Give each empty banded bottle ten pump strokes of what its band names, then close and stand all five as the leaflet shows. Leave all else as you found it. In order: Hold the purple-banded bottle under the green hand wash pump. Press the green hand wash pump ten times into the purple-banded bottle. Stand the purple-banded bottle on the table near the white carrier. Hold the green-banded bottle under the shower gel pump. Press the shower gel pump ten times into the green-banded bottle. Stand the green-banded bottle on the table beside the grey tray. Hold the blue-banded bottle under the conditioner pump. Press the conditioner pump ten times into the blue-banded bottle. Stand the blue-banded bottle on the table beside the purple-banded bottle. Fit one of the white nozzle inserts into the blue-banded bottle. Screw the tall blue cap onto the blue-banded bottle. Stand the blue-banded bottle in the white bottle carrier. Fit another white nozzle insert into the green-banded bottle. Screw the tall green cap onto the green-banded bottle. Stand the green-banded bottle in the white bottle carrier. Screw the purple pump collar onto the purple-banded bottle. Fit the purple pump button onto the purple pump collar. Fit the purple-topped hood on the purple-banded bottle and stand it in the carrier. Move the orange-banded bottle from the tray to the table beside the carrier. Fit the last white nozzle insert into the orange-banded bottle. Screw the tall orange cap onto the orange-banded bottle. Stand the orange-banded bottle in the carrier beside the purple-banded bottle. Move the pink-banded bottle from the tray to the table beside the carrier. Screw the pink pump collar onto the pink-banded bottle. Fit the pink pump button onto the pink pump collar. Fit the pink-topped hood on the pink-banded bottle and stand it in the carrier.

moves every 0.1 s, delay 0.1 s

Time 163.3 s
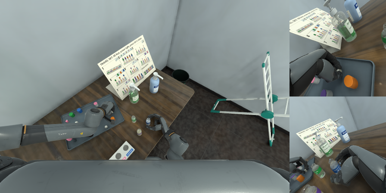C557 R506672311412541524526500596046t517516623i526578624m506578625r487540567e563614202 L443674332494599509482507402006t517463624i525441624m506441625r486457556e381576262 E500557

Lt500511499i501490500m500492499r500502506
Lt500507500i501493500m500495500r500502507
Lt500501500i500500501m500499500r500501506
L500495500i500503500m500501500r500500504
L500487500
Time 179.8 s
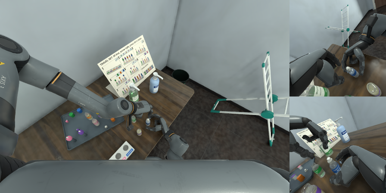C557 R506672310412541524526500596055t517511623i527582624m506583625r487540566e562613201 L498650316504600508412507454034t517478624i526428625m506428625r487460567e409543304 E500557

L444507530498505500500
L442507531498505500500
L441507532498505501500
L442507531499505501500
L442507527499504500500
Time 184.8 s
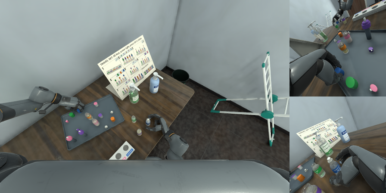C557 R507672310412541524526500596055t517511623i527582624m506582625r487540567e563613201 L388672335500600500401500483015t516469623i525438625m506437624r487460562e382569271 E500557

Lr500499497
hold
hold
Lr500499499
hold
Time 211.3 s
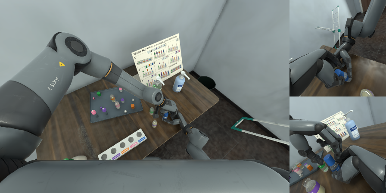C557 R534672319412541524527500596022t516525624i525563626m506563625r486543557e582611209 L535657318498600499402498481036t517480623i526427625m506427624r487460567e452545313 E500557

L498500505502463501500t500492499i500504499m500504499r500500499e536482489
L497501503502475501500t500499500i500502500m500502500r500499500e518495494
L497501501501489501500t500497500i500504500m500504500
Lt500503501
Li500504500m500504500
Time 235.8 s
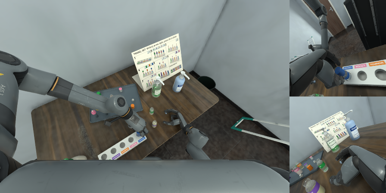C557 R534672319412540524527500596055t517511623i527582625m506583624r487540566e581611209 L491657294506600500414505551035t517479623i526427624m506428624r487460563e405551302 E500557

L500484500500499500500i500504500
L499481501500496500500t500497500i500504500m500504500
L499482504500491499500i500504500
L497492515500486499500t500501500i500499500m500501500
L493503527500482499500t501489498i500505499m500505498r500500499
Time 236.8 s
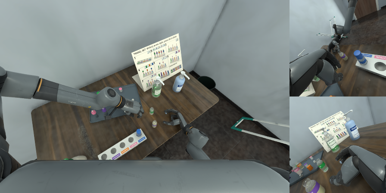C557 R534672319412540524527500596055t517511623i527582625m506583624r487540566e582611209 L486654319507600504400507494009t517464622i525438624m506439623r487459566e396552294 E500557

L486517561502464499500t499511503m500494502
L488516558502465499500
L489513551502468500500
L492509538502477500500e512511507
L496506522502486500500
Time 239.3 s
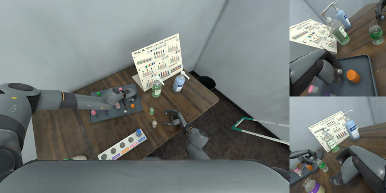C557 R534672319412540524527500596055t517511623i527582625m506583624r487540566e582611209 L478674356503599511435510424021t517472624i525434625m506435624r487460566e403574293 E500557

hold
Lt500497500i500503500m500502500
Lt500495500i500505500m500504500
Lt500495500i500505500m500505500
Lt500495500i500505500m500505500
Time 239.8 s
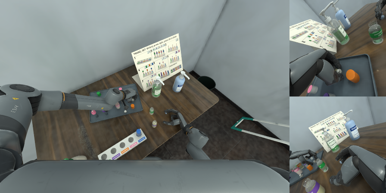C557 R534672319412540524527500596055t517511623i527582625m506583624r487540566e581611209 L478674356503599511435510424016t517469624i525437625m506436624r487460566e403574293 E500557

Lt500496500i500505500m500505500
Lt500496500i499505500m500505500
Lt500501500m500499500
Lt501494498i500502499m500502499
Lt501493497i500502498r500499498
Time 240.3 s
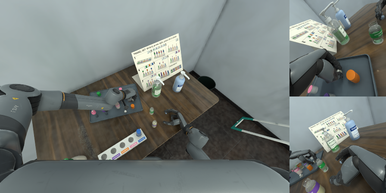C557 R534672319412540524527500596055t517511623i527582625m506583624r487540566e581611209 L478674356503599511435510424007t517466624i524443625m506442625r487460566e403574293 E500557

Lt501492498i500503499m500504499r500500497
Lr500500497
Li500504499m500505498r500500497
Lt500493498r500500497
Lt500491497i500505498m500506497
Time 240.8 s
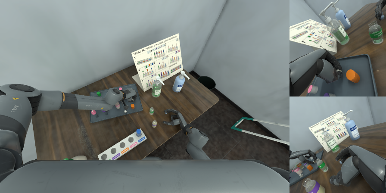C557 R534672319412540524527500596055t517511623i527582625m506583624r487540566e581611209 L478674356503599511435510424004t517463623i524444625m506442625r487460563e403574293 E500557

Lt501490497r500499498
Lt501489496m500507497r500499498
hold
R502499499t500496500i500504500m500504500 L500498500t501488496i500505498r500499498
R509497498 L500490500t501491497r500499498
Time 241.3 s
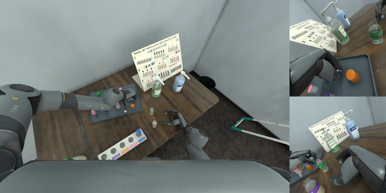C557 R534672319412540524527500596055t517511623i527582625m506583624r487540566e581611209 L478674356503599511435510424002t517462623i524444624m506442625r487459559e403574293 E500557

R516495496m500503500 L502484499500501500500
R522492494500499500500 L506483496500502500500
R521491495500497500500 L513483490500502500500
R509494501500497500500 L526482482500504500500i500503499m500506497r500499499e506483511
R493496511500496500500 L537481474500505500500e512482515
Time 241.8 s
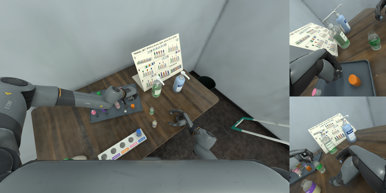C557 R543669317411541522525500597062t517508623i527586625m506586624r487540567e588608208 L481666354503599511434510426002t517462623i524445624m506443625r487458557e401568295 E500557

R478496521500493500500 L544478468500506500500t501490497i500504499
R470496525500492500500 L546478465500506500500t501489497i500505499m500507497
R472497522500493500500e501507530 L544479468500506500500t501487496i500506498m500508496
R477499515500494500500e498506523 L538482472499505500500
R481502507500496499500 L526489480499503501500t501488496
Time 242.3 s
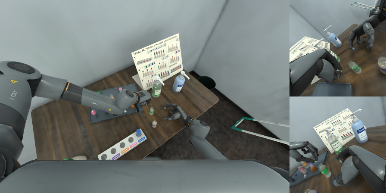C557 R532667326409540512513500599062t517508623i527586625m506586624r487540567e591610221 L504655336505599511426511433001t517462623i524445624m506443625r486457556e410560303 E500557

R486504503 L515498488500502500500t501489496i500505498
L506506495500502500500t501491497i500504499m500507497
R498500500500500500500 L501510499
hold
L500502500
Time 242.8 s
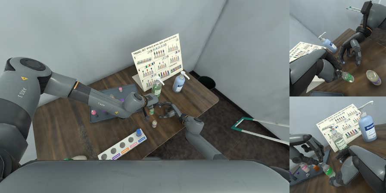C557 R526668328409541509509500600062t517508623i527586625m506586624r487540567e590612225 L512655330504599510423510437002t517462623i524445624m506443625r486457556e415561305 E500557

hold
hold
hold
hold
hold
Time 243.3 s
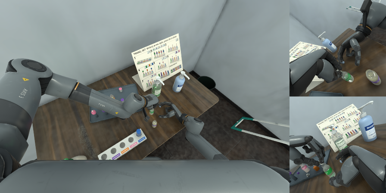C557 R526668328409541509509500600062t517508623i527586625m506586624r487540567e589612225 L512655330504599510423510437001t517462623i524445624m506443625r486457556e415561305 E500557

hold
hold
R493502501t500504500i500497500m500497500 L500502500500500498500
R486505502t500505500i500495500m500495500 L499505500499500497500
R479507503t500502500i500500499m500499500 L498506500499500498500
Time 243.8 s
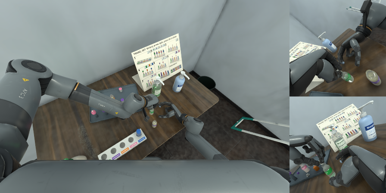C557 R525668329409541509510500600061t517508623i527585625m506586624r487540567e589612225 L512655330505599510423511437001t517462623i524445624m506443625r486457556e414562305 E500557

R475508503t501513499i500495499m500495499r500500499 L499506500
R479507503t500501500i500498500m500498500r500500501 L500504500500500499500
R486504502t500511499i499493500m500493499r500500499
R493502501t499495501i500501501m500501501r500500501
Rt500495500
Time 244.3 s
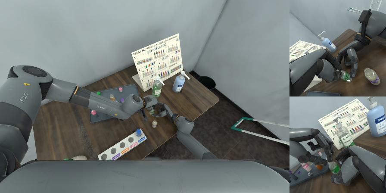C557 R514672330409541509509500600046t517517623i526579624m506579624r487540567e582616228 L512658330508599509424512436001t517462623i524445624m506443625r486457556e413565303 E500557

Ri500503500
Rm500501500
hold
Lt500491497m500508496
Rt500503500i500497500m500497500 L500501500
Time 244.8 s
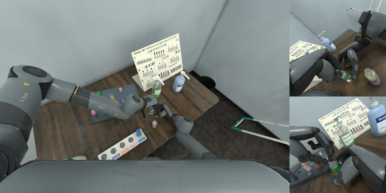C557 R514672330409541509509500600052t517512623i527581625m506581625r487540567e582616229 L511658330508599509424512436001t517462623i524445624m506443625r486457556e413565303 E500557

Rt500508500i500496500m500496499r500500499 L500504500
Rt500501500i500499500m500499500 L500507499e503502501
Rt500500501i500499500m500499500 L500509499t501489497e504503501
Rt500498500 L500511499t501487496e502507499
L499512499t502485495i500506498
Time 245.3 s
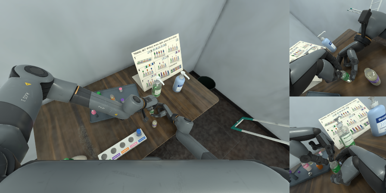C557 R514672331409541509509500600047t517516623i526579625m506579625r487540566e582616229 L512658331508599510424513437002t516463623i524446624m506443624r486457556e414566304 E500557

R501501501 L499510499
L499506499t502485495
L499502499
L500498499
L500495500
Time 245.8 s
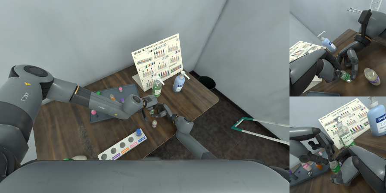C557 R514672330409541509509500600047t517515623i526578625m506578625r487540566e582616228 L512658330508599510424512437001t517462623i524446624m506443624r486457556e414565304 E500557

L500495500t501489497i500506498m500508497
R499499500 Lt501491497i500505498m500507497
hold
R500500500
hold
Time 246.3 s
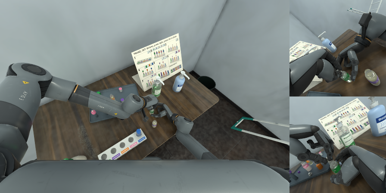C557 R514672330409541509509500600047t517515623i526578625m506578625r487540566e582616229 L512657330508599509424512436001t516462623i524446624m506443625r486457556e414564304 E500557

hold
hold
hold
L499496500
L499492500
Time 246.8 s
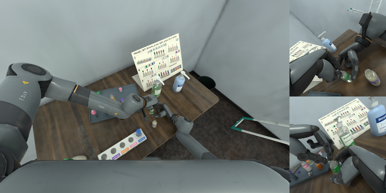C557 R514672330409541509509500600047t517515623i526578625m506578625r487540566e582616228 L512657330508599509424512436001t516462623i524446624m506443625r486457556e414564304 E500557

L500489500
L500489500
L500495500
L500502500
L500506500
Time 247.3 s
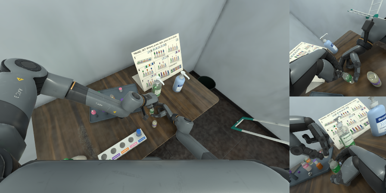C557 R514672330409541509509500600047t517515623i526578625m506578625r487540566e582616228 L511652330508599509424512436001t516462623i524446624m506443625r486457556e413560304 E500557

L500507500
hold
hold
hold
L501500500
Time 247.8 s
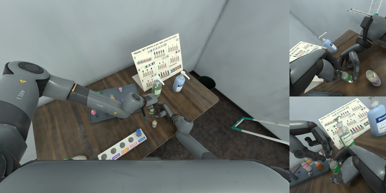C557 R514672330409541509509500600047t517515623i526578625m506578625r487540566e582616228 L512654330508599509424512436001t516462623i524446624m506443625r486457556e413562304 E500557

hold
L500500500
hold
hold
hold
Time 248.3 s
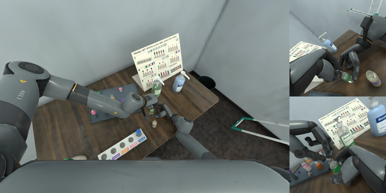C557 R514672330409541509509500600047t517515623i526578625m506578625r487540566e582616228 L512654330508599509424512436001t516462623i524446624m506443625r486457556e413563304 E500557

hold
Li500504499m500508496
hold
L500502500499500501500
L499505500497500502500
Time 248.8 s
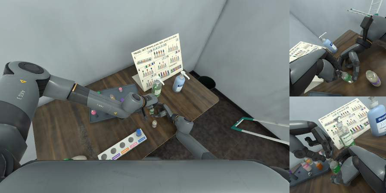C557 R514672330409541509509500600047t517515623i526578625m506578625r487540566e582616228 L512654330508599509424512436001t516462623i524446625m506443625r486457556e413563304 E500557

L500507500
L500508500499500500500e504502501
L500506500e503501501
Le501501500
hold
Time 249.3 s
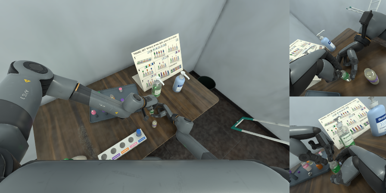C557 R514672330409541509509500600047t517515623i526578625m506578625r487540566e582616228 L512658330506600506423509436001t516462623i524446625m506443625r486457556e415563305 E500557

Lt502489496i500504498
hold
L500502500t501490497
L500506500
L499509500t501489497m500508496
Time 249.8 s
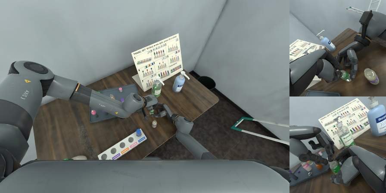C557 R514672330409541509509500600047t517515623i526578625m506578625r487540566e582616228 L512658330506600507424509436001t517462623i524446624m506443624r486457556e415563305 E500557

L498513499t501486495i500504499m500509496
L498515499t502484494i500506498m500507497
L498515499
L499513499
R501501502 L498508499
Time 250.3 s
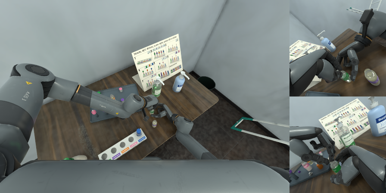C556 R514672331409541509509500600047t517515623i526578625m506578625r487540566e582616230 L512659332507599508424511436001t517463623i524447624m506444624r486457556e415565305 E500557

L498503499
L499499500
L499496500
Lt501488496i500506498
Lt501490497i500505498m500506497
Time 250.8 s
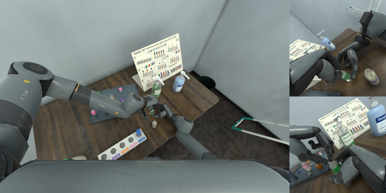C557 R514672330409541509509500600047t517515623i526578625m506578625r487540566e582616228 L512658330506600506424509436001t517462623i524446624m506443625r486457556e415563304 E500557

hold
hold
hold
R499500500
hold
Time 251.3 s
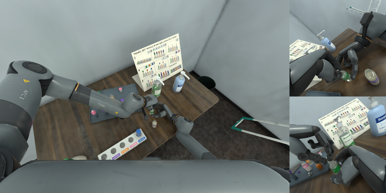C557 R514672330409541509509500600047t517515623i526578625m506578625r487540566e582616228 L512657330506600506424509436001t517462623i524446624m506443624r486457556e415563305 E500557

hold
hold
hold
hold
hold
